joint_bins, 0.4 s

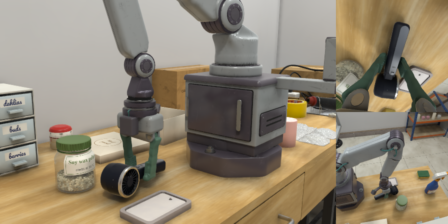R joints 14 58 140 0 -18 -21, 259 -62 33, 1 0 -100, -13 99 0, 28. Camera 749 442 304, -74 -64 -21, -66 75 0

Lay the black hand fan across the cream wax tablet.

105 105 129 129 149 151 1
